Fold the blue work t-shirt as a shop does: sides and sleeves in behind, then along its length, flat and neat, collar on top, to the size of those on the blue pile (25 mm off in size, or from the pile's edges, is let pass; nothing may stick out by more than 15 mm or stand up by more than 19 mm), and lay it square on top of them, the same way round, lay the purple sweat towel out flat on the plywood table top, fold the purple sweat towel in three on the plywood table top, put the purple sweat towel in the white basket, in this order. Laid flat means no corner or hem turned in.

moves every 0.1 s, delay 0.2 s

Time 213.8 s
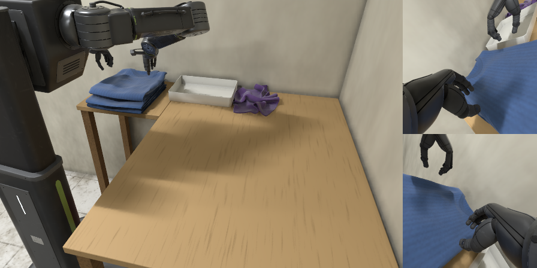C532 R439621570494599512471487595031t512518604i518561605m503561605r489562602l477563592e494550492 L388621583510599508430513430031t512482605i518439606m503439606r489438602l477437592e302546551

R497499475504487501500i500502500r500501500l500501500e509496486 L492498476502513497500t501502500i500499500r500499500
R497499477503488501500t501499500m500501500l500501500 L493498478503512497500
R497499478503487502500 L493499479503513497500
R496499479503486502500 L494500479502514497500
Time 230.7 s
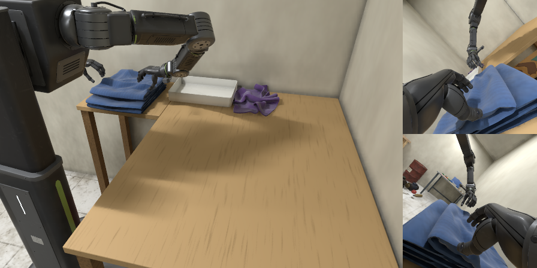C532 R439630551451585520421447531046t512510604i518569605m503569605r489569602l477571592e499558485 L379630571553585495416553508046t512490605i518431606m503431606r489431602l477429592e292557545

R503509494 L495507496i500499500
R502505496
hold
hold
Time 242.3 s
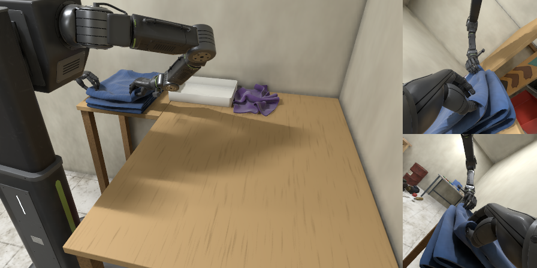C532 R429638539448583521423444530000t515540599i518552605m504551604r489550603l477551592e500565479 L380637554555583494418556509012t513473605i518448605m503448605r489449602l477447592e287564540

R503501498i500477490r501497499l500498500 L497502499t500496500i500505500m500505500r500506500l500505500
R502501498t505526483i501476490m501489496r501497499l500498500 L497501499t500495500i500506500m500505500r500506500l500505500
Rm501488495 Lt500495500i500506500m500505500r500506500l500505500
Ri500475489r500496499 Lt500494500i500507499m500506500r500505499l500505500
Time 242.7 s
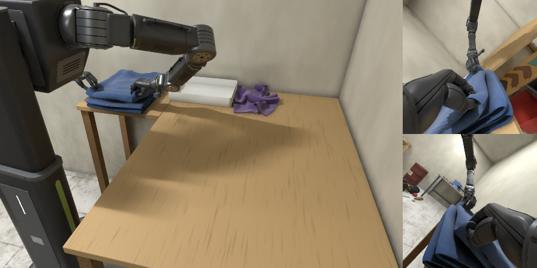C532 R430638538448583521423444530000t513540600i515552605m503551605r489549603l477548592e500565478 L379638554555583494418556509005t513470605i518453606m503452605r489456603l477453592e287564540

Rt504527481m500487494l500498500 Lt500492499i500509497m500507499l500505500
Ri498475488r500496499 Lt500496499m500508499
Rt504528481 Lt502479492i498512495m501507496
Lt504463482i497519491m502511493
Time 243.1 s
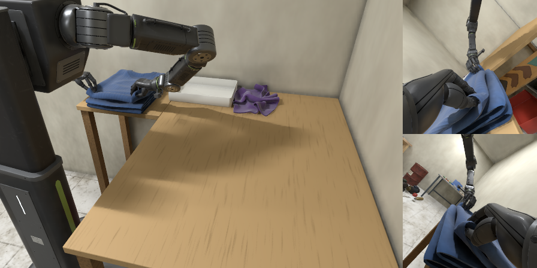C532 R430638538448583521423444530000t515540600i518552606m503550605r489548603l476547592e500565478 L378638554555583494418556509003t513470606i519456606m503455607r489460602l476459592e286564539

Rt504528481i499474488 Lt507452468i496526485m502514490
Rr501496499 Lt507453469i497527485
Lr501502500
hold
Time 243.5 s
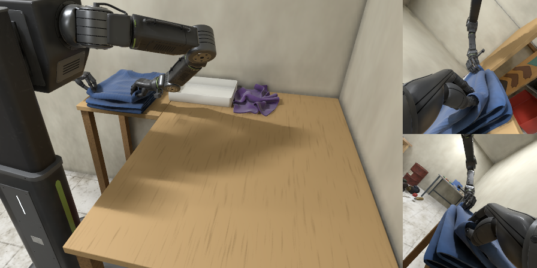C532 R430638538448583521423444530000t514540600i517552606m502550605r489547603l476546592e500565478 L378638554556583494418556509000t513468606i518455606m505455607r489460602l476460592e286564539

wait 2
R500499498 L500499497
R500498496 L499499496
R499498494 L499498494
R499498493 L498498492
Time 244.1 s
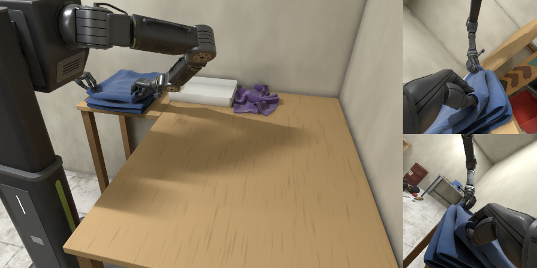C532 R430638538448583521423444530000t514540601i517552606m502550605r489547603l476546592e500565478 L379638553556583494418556509000t513468606i518455606m504455607r489460603l476460592e286564539

R498498492 L498498491
R498498491 L498498490
R498498489 L498498489
R498498489 L498498488
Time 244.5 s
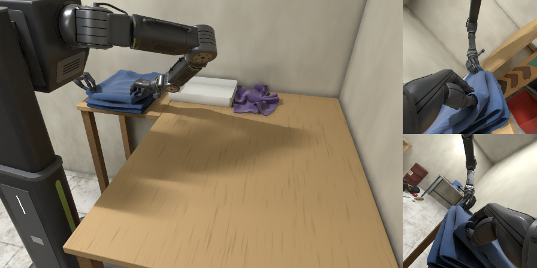C532 R430638536448583521423444530000t514540601i517552606m502550605r489547603l476546592e501565477 L378638551556583494418556509000t513468606i518455606m504455607r489460603l476460592e285564538

R498497488 L498497487
R498497489 L497497488
R498497489r500497499 L497497488
R498497489 L498497488
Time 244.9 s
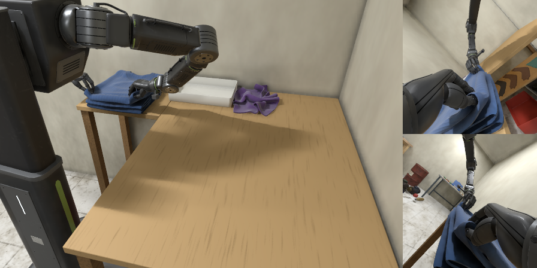C532 R429637533448583521423444530000t514540601i517552606m502550605r489547603l476546592e502565474 L377637548555583494418556509000t513468606i518455606m504455607r489460603l476460592e283564537

R498497489 L498498488
R498497489 L498498489
R498498491 L498498489
R499498492 L498498490
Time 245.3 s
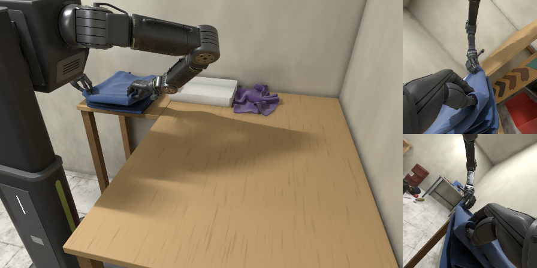C532 R428636530448583521423444530000t514540601i517552606m502550605r489547603l476546592e503564472 L377636544555583494418556509000t513468606i518455606m504455607r489460603l476460592e281564535

R499498493 L498498492
R499498494 L499498494
L499499496
hold
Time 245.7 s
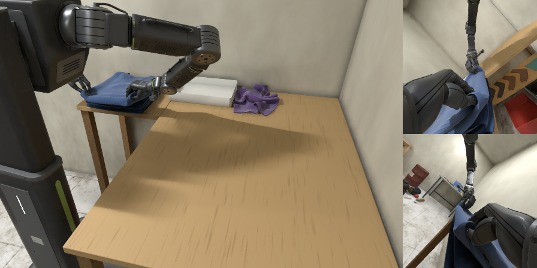C532 R428636527448583521423444530000t514540601i517552606m502550605r489546603l476546592e504564470 L376636541556583494418556509000t513468606i518455606m504455607r489460603l476460592e280564534

R500499498
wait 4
R501502499 L500502499
R501505499 L499505499
R501508499 L499507499
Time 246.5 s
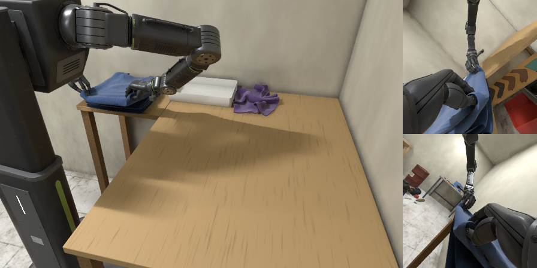C532 R428636526448583521423444530000t514540601i517552606m502550605r489546603l476546592e504564470 L376636541556583494418556509000t513468606i518455606m504455607r489460603l476460592e280564533

R501508498 L499508498
R501508498 L500507498
R501507499 L500507499t507455470
R500505500t503521488i500479491m502490496r500498499l500501500 L501505499t504464480i497521490m500511494r500499499l500497500
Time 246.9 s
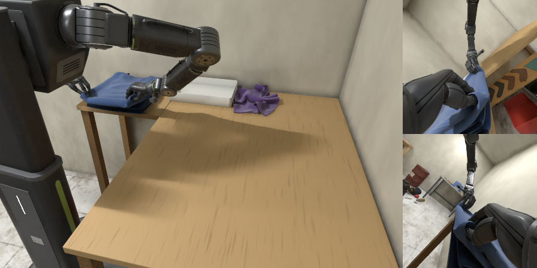C532 R428638526448583521423444530000t514540601i517552606m502550605r489547603l476546592e503565470 L376638541556583494418556509000t513468606i518455606m504455607r489460603l476460592e280565534

R498502500t500503499i500490497m501497499r500503499l500505500 L502502499t501481493i498510496m500506497r500497499l500496500
R497499500t499489503i502499499m501502500r501506499l500508500 L503499499t500501499i499495500m500496499r500490500l500489500
R497498500t500487504r501505499l500506500 L503498499t500497499i499501499m502501499r500496500l500494500
R497497500t499483504i503504500m500505500r501507499l500506500 L504498499t500503498i500496498m502496498r500492500l500492500
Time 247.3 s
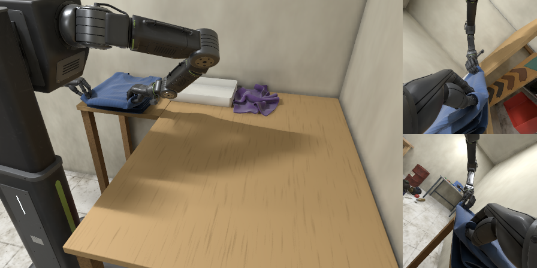C532 R428640526448583521423444530000t513539601i513552606m503550605r489547603l477547592e503567470 L376640541556583494418556509001t512468606i518455606m501455607r489459602l477459592e281566534

R497497500t499490502i501503500m500503500r500503500l500503500 L504497499t500500498i500500498m501500498r500499500l500499500
R496497500t500493500i500506500m500506500r500506500l500506500 L504497499t500506498i500494498m501493498r500494500l500494500
R496497500t500500499i499501500m500501500r500501500l500502500 L503497499t500503500i500497500m500497500r500498500l500497500
R496497500t500496499i499506500m500506500r500506500l500507500 L503497499t500508501i500492501m500492501r500492500l501493500
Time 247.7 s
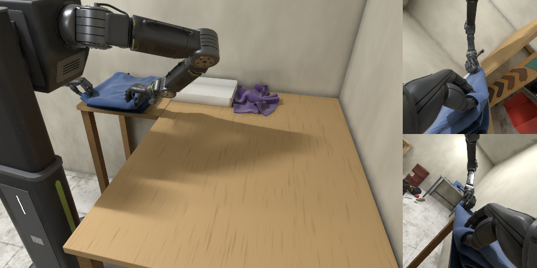C532 R427639527448583521423444530018t513524605i518554605m503554605r490555602l477555592e503567471 L377639541555583494418556509005t512469604i517452605m504452605r489451602l476450592e281567534

R497497501t500499500i500502500m500502500r500502500l500503500 L503497498t500505501i500495501m499495501l501494500
R497497501t500493500i500507500m500507500r500507500l500507499 L503497498t500509501i500491501m499491501r500491500l500491500
R497497500 L503497499t500509500i500492500m500492500r500491500l500491500
R500497499 L501497499
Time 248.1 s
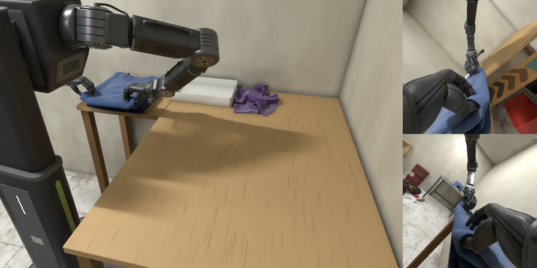C532 R426638527448583521423444530025t512520604i517558605m503559605r490559602l477561592e503566471 L378638541555583494417556509018t512476604i517445605m504445605r489445602l477444592e282566535

R503498499 L498498500
R506498498 L494498500
R508498497 L491498501
R510497496 L489497501
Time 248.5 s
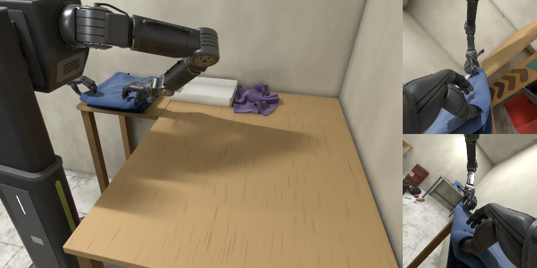C532 R426638527448583521423444530035t513516604i517563605m503563605r490564602l477565591e503566471 L379638540555583494417556509034t512484604i517438605m504437605r489437602l477435592e282566535

R512497496 L488497502
R512497496 L488497502
R513497497 L488497502
R512497497 L489497502
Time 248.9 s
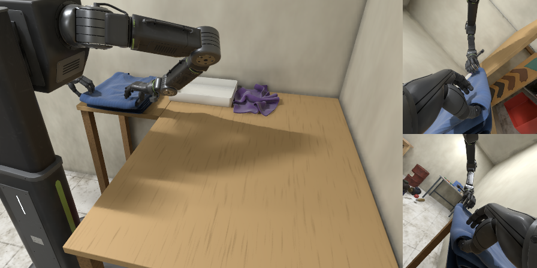C532 R429637527448583521423444530035t513515604i517563605m503564605r490564602l477565591e504565469 L376637541555583494418556509035t512485604i517437605m504437605r489436602l477435592e280565533

R511497497 L490498501
R509498497 L491498501
R507498497 L493498501
hold
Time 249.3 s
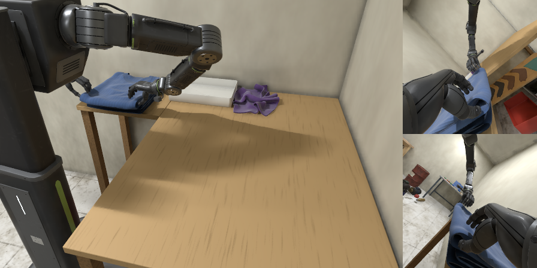C532 R433636526448583521423444530035t513515604i517563605m503564605r490564602l477565591e505563467 L372636542555583494417556509035t512485604i517437605m504437605r489436602l477435592e278563532

R502499498 L498499500
hold
hold
hold
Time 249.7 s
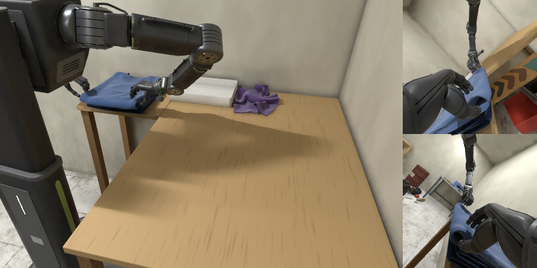C532 R435636525448583521423444531035t513515604i517563605m503564605r490564602l477565591e505562466 L370636543555583494418556509035t512485604i517437605m504437605r489436602l477435592e277562531

R500496502 L500496501
R501491504500501499500 L501491503500499501500
R501487507500501498500 L501487506500499502500
R502484508499501498500 L502484507500499502500
R502483510499501498500 L503483510500499502500
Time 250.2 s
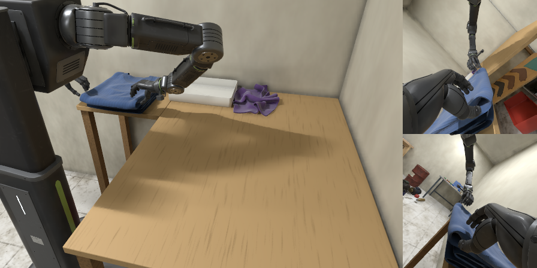C532 R435634526449583521423445531035t513515604i517563605m503564605r490564602l477565591e505562466 L370634543555583494417555509035t512485604i517437605m504437605r489436602l477435592e277561531

R502484512499501497500 L504484512501499503500
R503487515499502497500 L505487514501498503500
R503491518499502497500 L506490516501498503500
R502494521499502497500 L508493519500498503500
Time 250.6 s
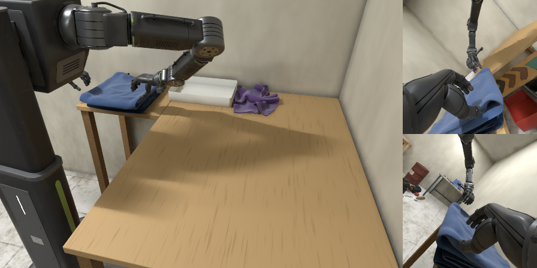C532 R436629530451585520421447532035t513515604i517563605m503564605r490564602l477565591e506557467 L371629547552585495415553508035t512485604i517437605m504437605r489436602l477435592e277558532

R501495524499501497500 L511495521500498503500
R499496528499501497500 L514496524500499503500
R498496532499502497500e489493528 L517496526501498503500e522494521
R497496534499502497500 L519496527501498503500
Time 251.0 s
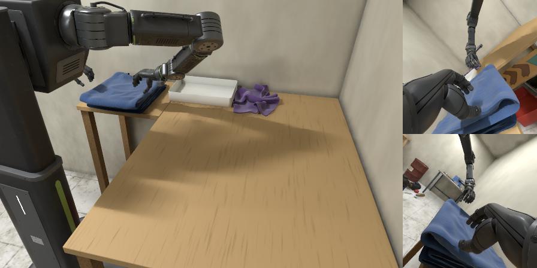C532 R437627537455587520420450535035t513515604i517563605m503564605r490564602l477565591e505555472 L374627554549587496413550506035t512485604i517437605m504437605r489436602l477435592e279555535

R496497536499502497500 L521496528501498504500
R495497536499502497500 L522497529500498504500
R494498537499502497500 L522498529500498504500
R494498536499502496500 L522498529501498503500
